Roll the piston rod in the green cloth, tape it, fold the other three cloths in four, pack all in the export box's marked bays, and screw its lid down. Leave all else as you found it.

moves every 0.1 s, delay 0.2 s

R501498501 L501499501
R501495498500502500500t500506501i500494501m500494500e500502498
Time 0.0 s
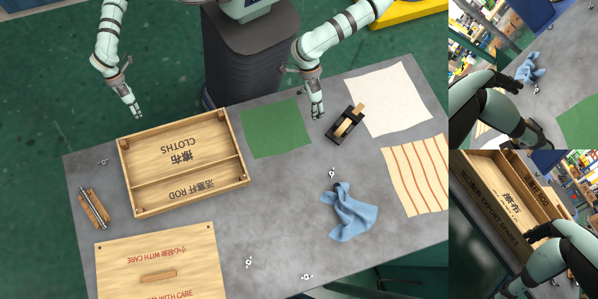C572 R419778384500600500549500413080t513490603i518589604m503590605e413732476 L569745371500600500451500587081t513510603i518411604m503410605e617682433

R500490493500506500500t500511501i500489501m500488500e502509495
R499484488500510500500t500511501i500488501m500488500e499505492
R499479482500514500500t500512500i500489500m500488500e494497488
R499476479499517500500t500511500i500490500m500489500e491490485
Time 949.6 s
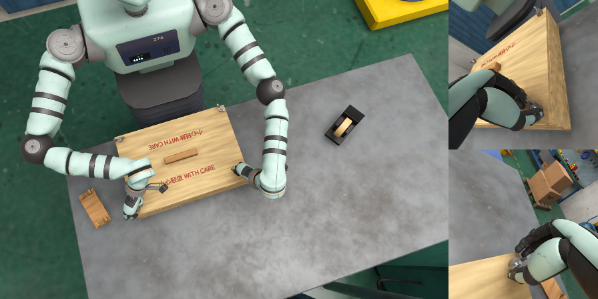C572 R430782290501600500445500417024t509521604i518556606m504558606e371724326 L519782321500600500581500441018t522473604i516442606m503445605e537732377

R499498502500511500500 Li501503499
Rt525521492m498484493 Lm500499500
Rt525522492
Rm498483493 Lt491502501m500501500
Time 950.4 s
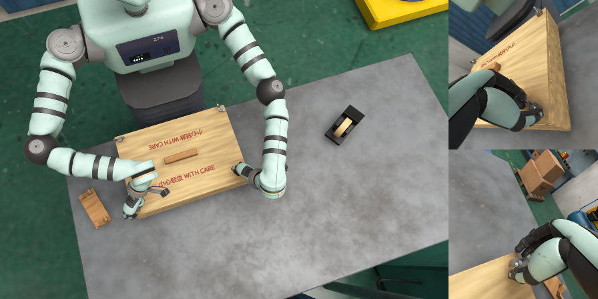C572 R430782290501600499437500422023t508521604i518556606m503558606e373723325 L519782321500600500581500441017t522473603i516441605m503445605e537732377

R499498503500489500500 L501499503500485500500t492501500i502505499m500499500
R499498503500488500500t524524490 L501498503500485500500i501504499
R500498502500488500500 L501498502500485500500t494502500i501503500
R500497502500489500500 L502497502500484500500
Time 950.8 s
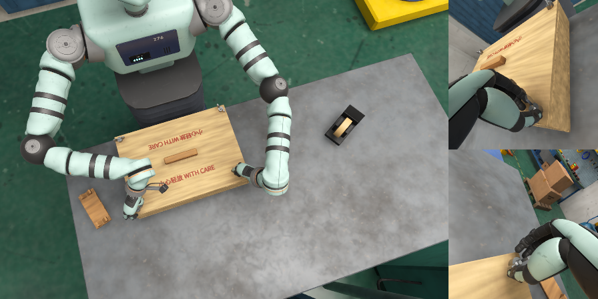C572 R430782290501600500452500412022t512522605i518556606m502557605e368725327 L519782321500600500590500457017t519474604i517442605m503446605e542734381

R500494502500491500500 L502494502500484500500
R500490501500493500500t517522490m502483492 L501491501500486500500t496501500e510496508
R501484501500494500500t516521491 L501487502500487500500
R501480501500494500500 L500484502500489500500
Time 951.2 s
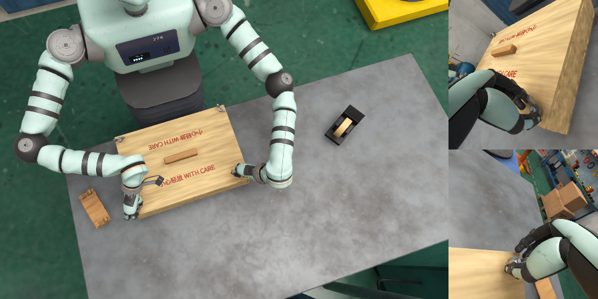C572 R430781291500600501471501404020t518524604i518556606m501556605e363725328 L520780321500600500598500481019t516476604i517444606m503445605e547735386

R501483501499493500500t512520491 L500489503500493500500t499501500i500499500m500499500
R500489501499492500500t510520492 L500494504500496500500i500499500
R499492501500489500500t508520492m502487493 L500495504500497501500
R500492501500486500500t507519493 L500495504500497501500
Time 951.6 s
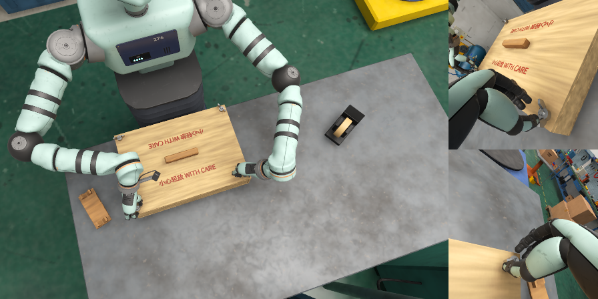C572 R430777291500600500483500402018t521524604i518556606m501554605e360724329 L520776321500600500600500493019t513476604i518444605m503444605e550733389

R500491501500484500500t504517494 L501495504500496500500
R500494503500482500500t498505499m502494497 L501494504499496500500
R500498502500482500500t490487505m500510505 L501494504499496500500
R500498501500482500500t488483506m500513507 L500495503500496500500
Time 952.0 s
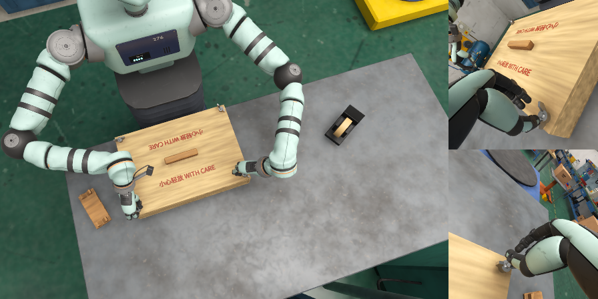C572 R430775291500600500506500400000t527540599i518556606m503542599e354723331 L520774322500600500600500498021t513477604i518444605m503444605e552732391

R499498501501482500500t489486504m500511505 L500495503501496500500
R500497501500482500500m500506502 L500494503500496500500
R499497501500482500500 L500494504500496500500
R500496502500481500500 L501494504500496500500
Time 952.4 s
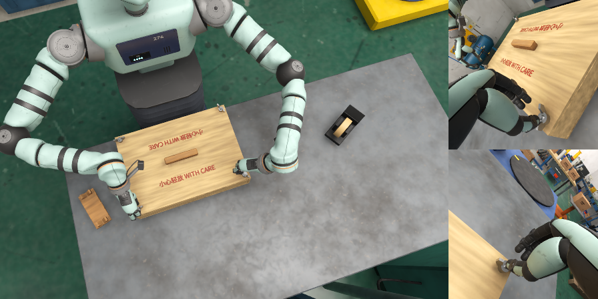C572 R430774291500600500534501406018t515525605i518556606m503554605e350723333 L520772323500600500600500504021t513477604i518444605m503444605e554732394

R500496502500481499500 L500494504500496500500
R500497501500483499500 L500495503500497500500
R499498501500490500500 L500496502500498500500
R499498501
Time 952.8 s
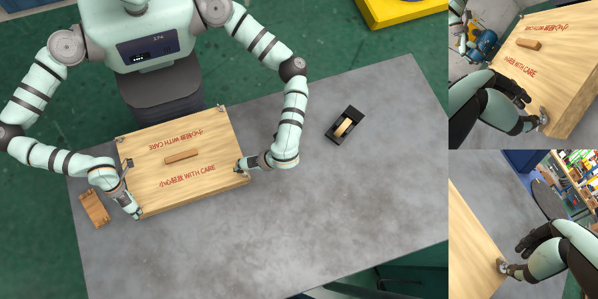C572 R430773291500600500559500419020t513523605i518556606m503556605e346723335 L521770325500600500599500510021t513477604i518444605m503444605e556731396

R500498501500499500500
hold
hold
R500498502500492500500 L500497503500498500500
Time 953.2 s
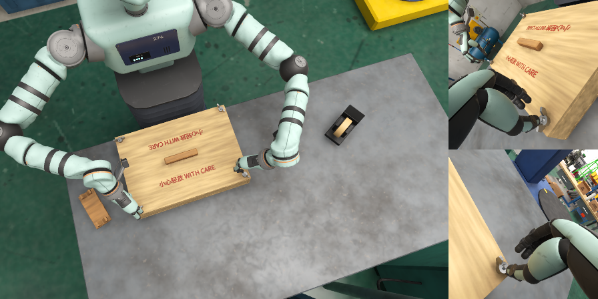C572 R430773291500600500564500423021t513523605i518556606m503556605e346722335 L521770325500600500599500511021t513477604i518444605m503444605e556731396

R500497502500484500500 L500495503500497500500
R500496501500482500500 L500494504500497500500
R500496501500482500500 L501494504500496500500
R500496502500481500500 L501494503500496500500
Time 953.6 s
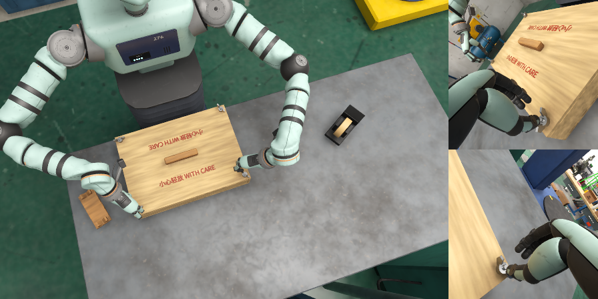C572 R430773291500600500575500434021t513523605i518556606m503556605e345722335 L521769325500600500599500514021t513477604i518444605m503444605e557730397

R499497502500481500500 L501494503500496500500
R500497501500482500500 L500494504499495500500
R500496501500482500500 L500494505500495500500
R500496502500481500500 L501493505500495500500
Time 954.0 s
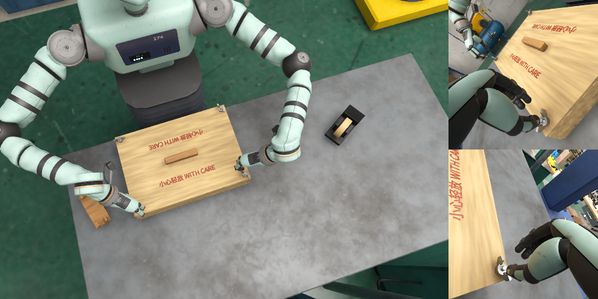C572 R430772291500600501590500457021t513523605i518556606m503556605e345722335 L521767326500600500598500520021t513477604i518444605m503444605e559729400

R500497502500481500500 L501492506500493501500
R500497501500481500500 L501492508500492501500
R500496502500482500500 L502491510500490500500
R500496502499483500500 L502489513500486500500
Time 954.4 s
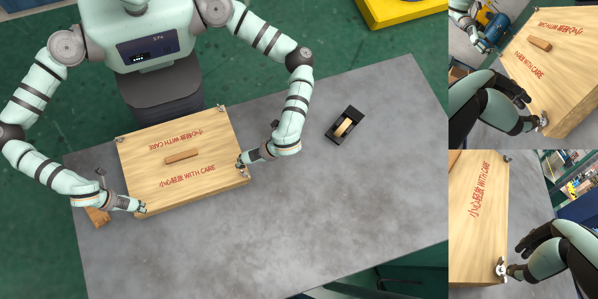C572 R431771292500600501599500485021t513523605i518556606m503556605e348725334 L522765328500600500595500530021t513477604i518444605m503444605e562728404

R500497502499486500500 L502488516500483500500
R500497501500491500500 L503488517500482500500
R500498501500496500500 L504488518500482500500
L503488518500482500500
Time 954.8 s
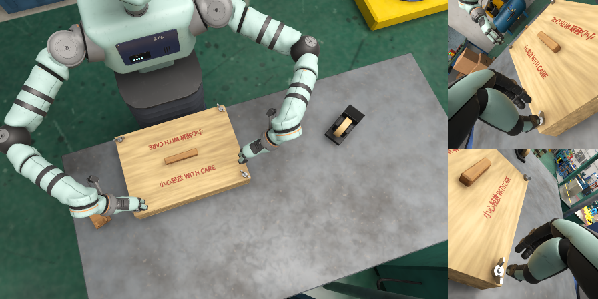C572 R431770292500600500600500509021t513523605i518556606m503556605e351726333 L523760335500600500584500554021t513477604i518444605m503444605e567723414

L503488518500482500500
L503488517500482501500
L503489517500481501500
L503489518500481500500
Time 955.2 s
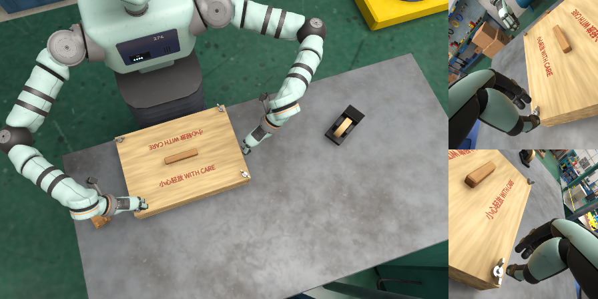C572 R431770292500600500600500510021t513523605i518556606m503556605e351726332 L524756342500600500569500573021t513477604i518444605m503444605e570716425

L503489518500482500500
L503489518501482500500
L502489517501483500500
L501491513500487500500
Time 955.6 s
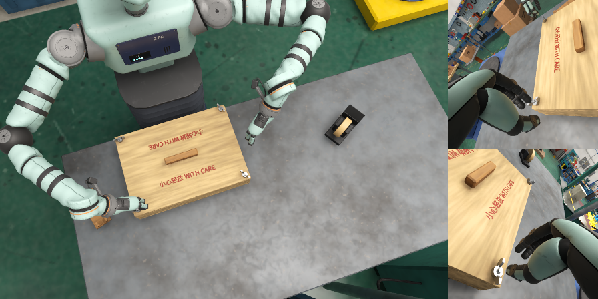C572 R431770292500600500600500510021t513523605i518556606m503556605e351726332 L526751349500600500545500589021t513477604i518444605m503444605e571708436

L501494508500491500500
L501497504
hold
hold
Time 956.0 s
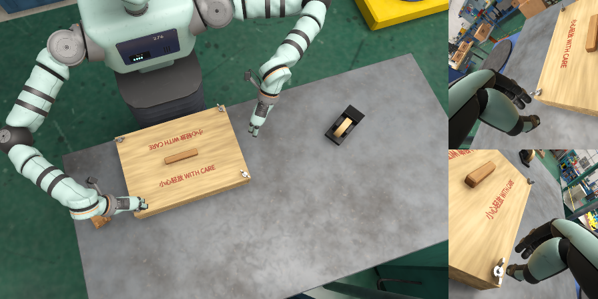C572 R431770292500600500600500510021t513523605i518556606m503556605e351726332 L526748354500600500529500596021t513477604i518444605m503444605e570704440

hold
L499498501
B500505500
B500514500
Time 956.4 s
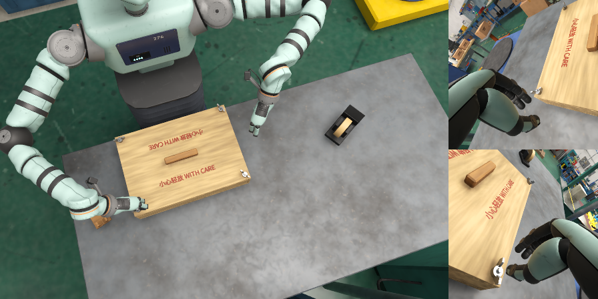C572 R431770292500600500600500510021t513523605i518556606m503556605e351726332 L527749354500600500529500596021t513477604i518444605m503444605e570704440

B500525499
B500535499
B499543499
B499550499
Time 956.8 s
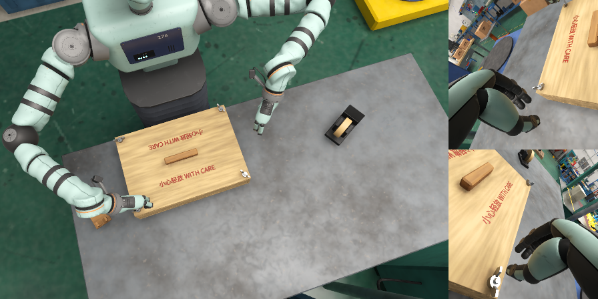C572 R439771295500600500600500510021t513523605i518556606m503556605e361726336 L535748356501600500529499596021t513477604i518444605m503444605e580703443

B499557499
B500562499
B500565499
B499567499
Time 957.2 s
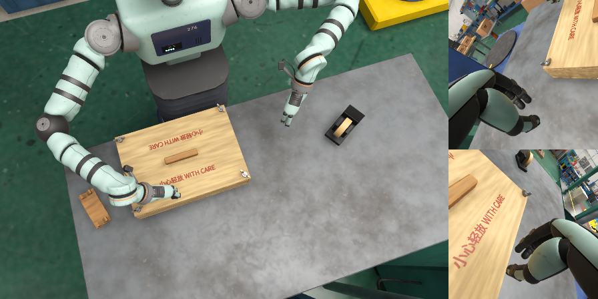C572 R462770303500600500600500509021t513523605i518556606m503556605e383726344 L558748364501600500529500596021t513477604i518444605m503444605e603704450

B499567499
B499566499
B499562499
B500558499
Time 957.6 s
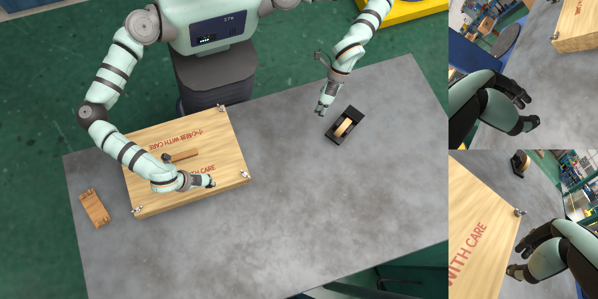C572 R490770313500600500600500509021t513523605i518556606m503556605e411726354 L587749374500600500530500595021t513477604i518444605m503444605e631704459

B500551499
L497498499500500500500 B499544499
B499536500
B500527500
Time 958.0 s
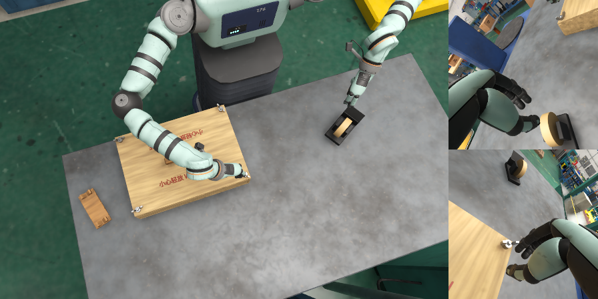C572 R512770320499600500600500509021t513523605i518556606m503556605e432726362 L609749381500600500530500595021t513477604i518444605m503444605e652704466

L496498501 B500516500
B500506500
hold
hold
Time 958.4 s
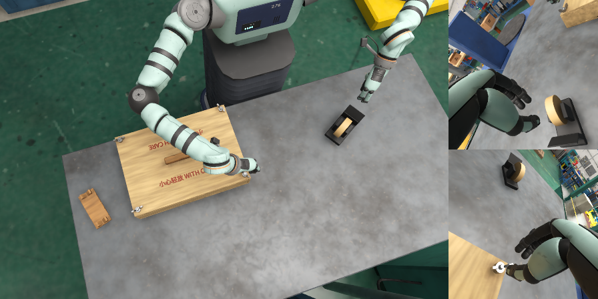C572 R520770323500600500600500509021t513523605i518556606m503556605e440726364 L616749384500600500530500595021t513477604i518444605m503444605e660704469

hold
hold
hold
hold
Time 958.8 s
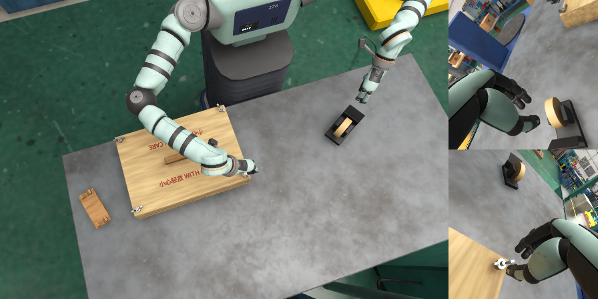C572 R519770322500600500600500509021t513523605i518556606m503556605e440726364 L615748383500600500530500595021t513477604i518444605m503444605e660704469

hold
hold
R501503502500497500500
R503506503500495499500
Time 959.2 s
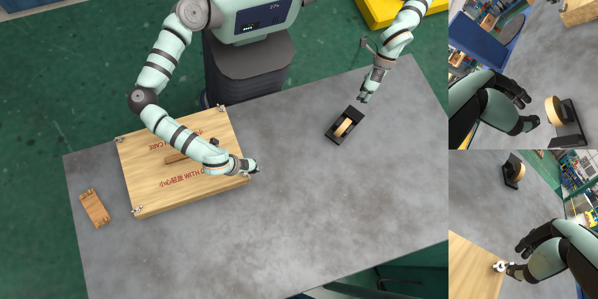C572 R519770322500600500600500509021t513523605i518556606m503556605e440726364 L615749383500600500530500595021t513477604i518444605m503444605e660704469

R503508503500496499500
R501510502
R499510501
R499507501
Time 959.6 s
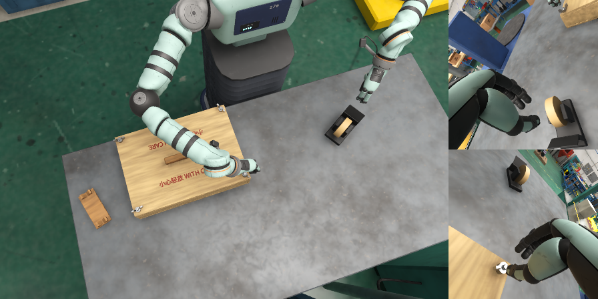C572 R520774323501600500599499514021t513523605i518556606m503556605e441729364 L615749383500600500530500595021t513477604i518444605m503444605e660704469

R500503501
hold
hold
hold
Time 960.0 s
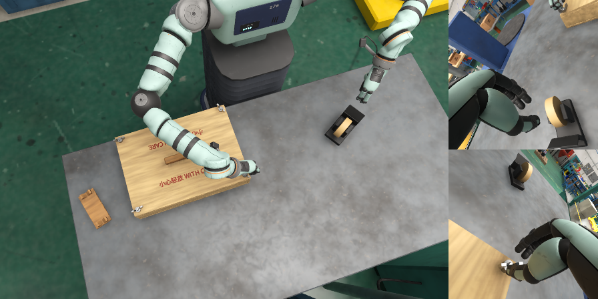C572 R520777323501600500599499514021t513523605i518556606m503556605e442730364 L615749383500600500530500595021t513477604i518444605m503444605e660704469

R500502501499500501500
R500506501
R500507502
R500507501
R499506501
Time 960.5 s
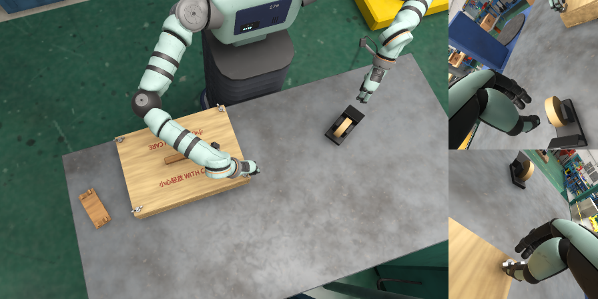C572 R520779323500600500599500514021t513523605i518556606m503556605e442731364 L615749383500600500530500595021t513477604i518444605m503444605e660704469

R499504501
hold
hold
hold
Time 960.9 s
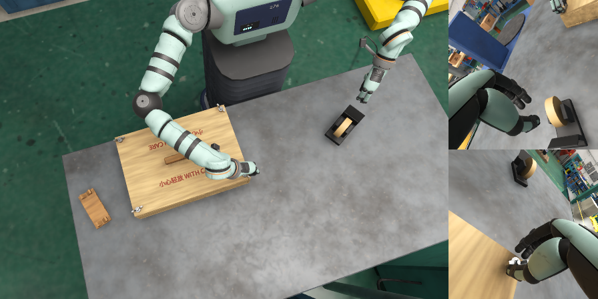C572 R520782323500600500599500514021t513523605i518556606m503556605e442733364 L615749383500600500530500595021t513477604i518444605m503444605e660704469

R500498501500505500500
R500499501500509500500
R499499501500510500500
R499498501500510500500
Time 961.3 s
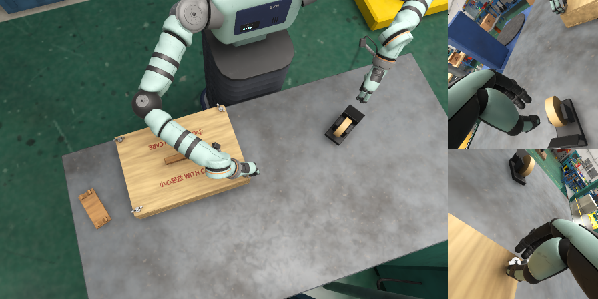C572 R521782323500600500600500507021t513522605i518556606m503556605e441732365 L615749383500600500530500595021t513477604i518444605m503444605e660704469

R500498501500510500500
R500499501500510500500
R500499501500510500500t501501499
R500499501500510500500
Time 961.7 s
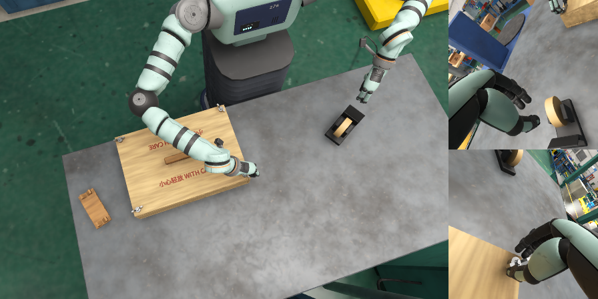C572 R521782323499600500600501492022t511522605i518556606m503557605e439731365 L615749383500600500530500595021t513477604i518444605m503444605e660704469

R500499501500510500500t503502499m500499500
R499498501500511500500
R499498500500511500500t505503500
R500499500500510500500
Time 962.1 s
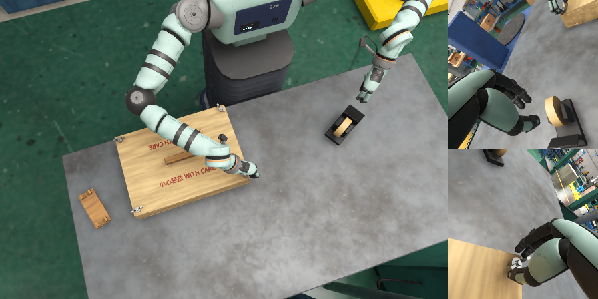C572 R521782323499600500597501475024t509521604i518556606m504558606e437730366 L615749383500600500530500595021t513477604i518444605m503444605e660704469

R500499500499511500500t507504500m499497499
R499499500499511500500t509505500m499497499
R499499500500511500500t511506500
R499499499500511500500t513506500m499496499
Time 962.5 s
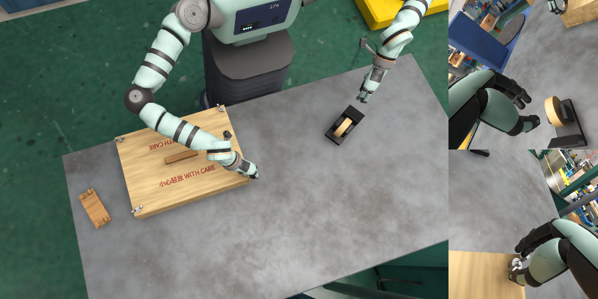C572 R521782323499600500592500461025t506520604i518556606m505558606e436729366 L615749383500600500530500595021t513477604i518444605m503444605e660704469

R499499499500512500500t515507500
R499499499500512500500t517508499m498495498
R499499499500512500500t518509499m497494498
R499499500500512500500t520509499
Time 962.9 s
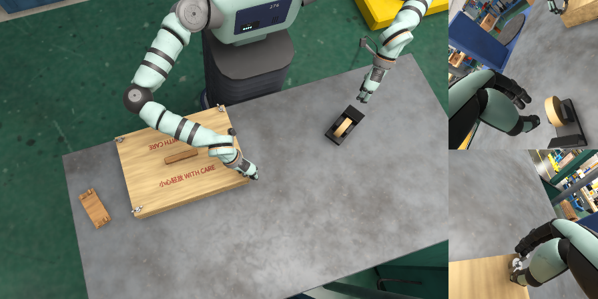C572 R521782323500600500586500449025t505520604i518556606m506558606e436728367 L615749383500600500530500595021t513477604i518444605m503444605e660704469

R499499500500512500500t521510498m497493498
R499499500500512500500t522510498m496493498
R499499500499513500500t524511498m496492498
R499499500499513500500t525511497m496492497
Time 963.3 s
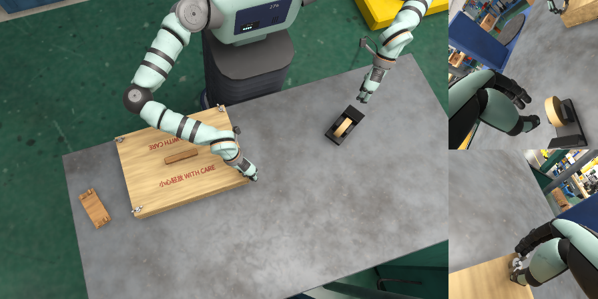C572 R521782323500600501578500437024t505520604i518556606m506559606e436728367 L615749383500600500530500595021t513477604i518444605m503444605e660704469

Rt526512496m496491497
R499499500500505501500t527512496
Rt528513496m496490497
hold
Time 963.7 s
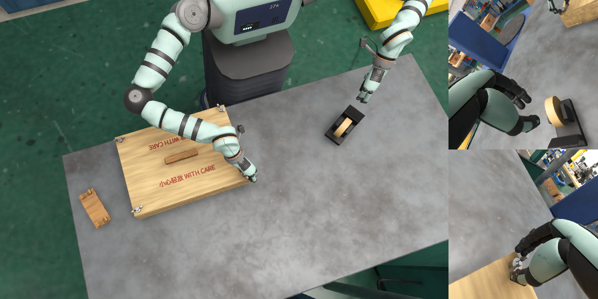C572 R522782323500600500572500430024t505520604i518556606m505559606e436729366 L615749383500600500530500595021t513477604i518444605m503444605e660704469

R498498500500503500500t528514495m497489496
Rt528515495m497489496
R498499500500500500500t528516494m497488496
R498499500500494500500t528516494
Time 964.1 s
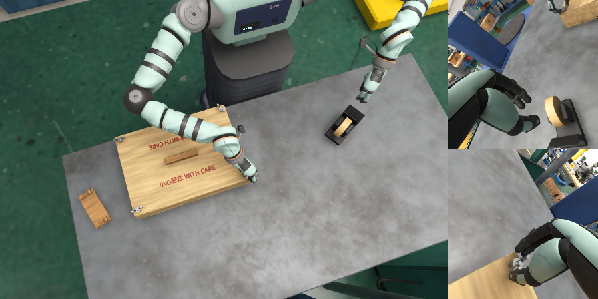C572 R522782323500600500573500431024t507520604i518556606m504558606e436729366 L616749383500600500530500595021t513477604i518444605m503444605e660704469

R498498501500489500500t528517494
R499498501500488501500t527517493m498488495
R499499501500488500500t525517493m498487495
R499499502500487500500t523518493
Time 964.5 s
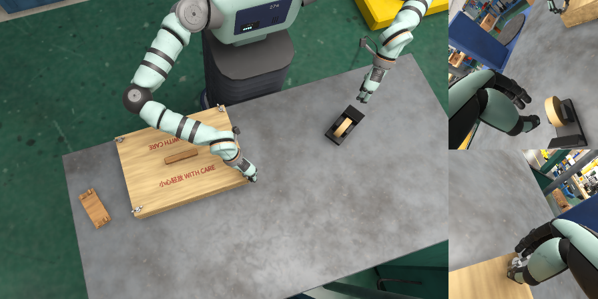C572 R521782323499600500585501448023t512521604i518556606m502557605e436728367 L615749383500600500530500595021t513477604i518444605m503444605e660704469

R499498502499487500500
R499497502499487500500t520517493
R499495502500488500500t518517493m501488496
R500492502500491500500m502489496
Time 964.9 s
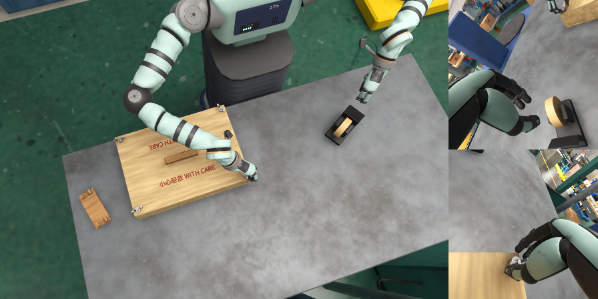C572 R521782323500600500594500467021t517523604i518556606m500556605e436729366 L615749383500600500530500595021t513477604i518444605m503444605e660704469

R500486502500493500500
R500480503500493500500t514515494
R499480506499494500500t511515494m502489495
R496488510499496500500t497502500m502494497
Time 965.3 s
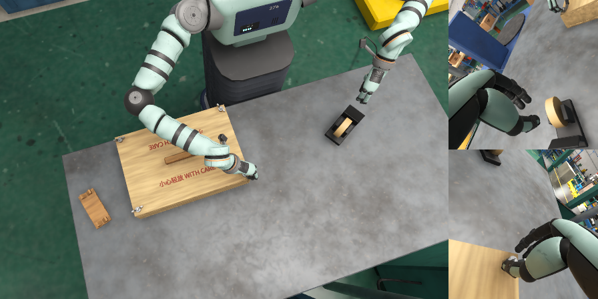C572 R521778323500600500598500482013t528529602i518556606m500553605e437728366 L615748383500600500530500595021t513477604i518444605m503444605e660703469

R494492515500495500500t486490505m501507503e493493503
R491492520501493500500t485487506m501510504
R489491524501491500500t488490503
R489490526500490500500t492494501m501504501
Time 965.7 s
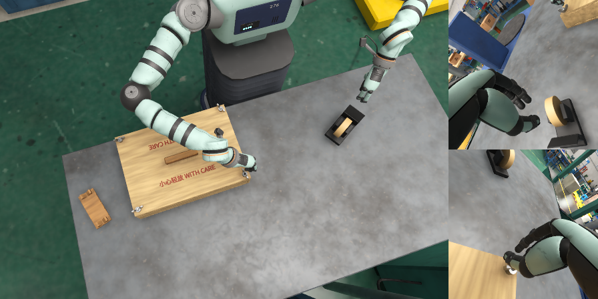C572 R518774329500600500600500491013t521528604i518556606m502552604e433724367 L615748383500600500530500595021t513477604i518444605m503444605e660703469

R490491523500492500500
R493493516500495500500t497499500
R497496509501497500500
hold
